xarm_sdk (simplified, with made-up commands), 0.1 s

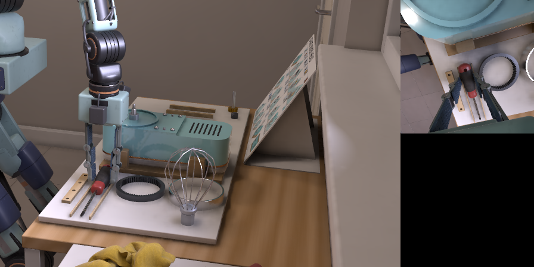R 361 -238 769, 0 0 -100, 100 -4 0, 37. Base. Camera 685 -1514 1366, -8 93 -35, 99 11 6
arm.set_servo_cartesian([360.6, -237.7, 768.9, -179.7, 0.0, 87.7])
arm.set_gripper_position(228)
base.move(0.0, 0.0, 0.0)

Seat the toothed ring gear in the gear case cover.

arm.set_servo_cartesian([360.6, -237.7, 776.4, -179.8, -0.2, 87.7])
arm.set_gripper_position(283)
